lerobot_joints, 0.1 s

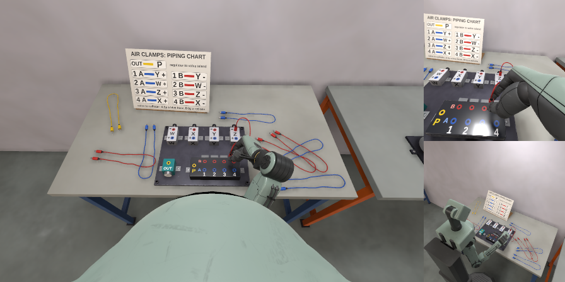R joints 35 -2 133 35 -99 7, 478 -81 120, 10 49 -87, 96 -27 -4, 0, tips 20 43 149, 21 70 151, 8 55 75, -13 52 67. Torso joints 673. Base. Head 0 56. Camera 101 0 782, 56 0 -83, 0 -100 0
{"j1.pos": 34.9, "j2.pos": -2.0, "j3.pos": 132.9, "j4.pos": 34.7, "j5.pos": -99.0, "j6.pos": 7.1, "grip.pos": 0, "thumb_x.pos": 19.6, "thumb_y.pos": 42.9, "thumb_z.pos": 148.6, "index_x.pos": 21.3, "index_y.pos": 70.1, "index_z.pos": 150.9, "middle_x.pos": 8.4, "middle_y.pos": 54.8, "middle_z.pos": 74.9, "ring_x.pos": -13.5, "ring_y.pos": 51.7, "ring_z.pos": 66.8, "t1.pos": 673.5, "forward.pos": 0.0, "left.pos": 0.0, "turn_left.pos": 0.0, "pan.pos": 0.1, "tilt.pos": 56.0}

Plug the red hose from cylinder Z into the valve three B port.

{"j1.pos": 33.3, "j2.pos": -4.4, "j3.pos": 132.8, "j4.pos": 33.9, "j5.pos": -94.9, "j6.pos": 6.0, "grip.pos": 0, "thumb_x.pos": 19.8, "thumb_y.pos": 54.2, "thumb_z.pos": 145.3, "index_x.pos": 23.3, "index_y.pos": 57.8, "index_z.pos": 146.8, "middle_x.pos": 8.4, "middle_y.pos": 54.3, "middle_z.pos": 75.3, "ring_x.pos": -13.5, "ring_y.pos": 51.7, "ring_z.pos": 66.7, "t1.pos": 673.5, "forward.pos": -0.1, "left.pos": 0.0, "turn_left.pos": 0.0, "pan.pos": 0.1, "tilt.pos": 56.0}
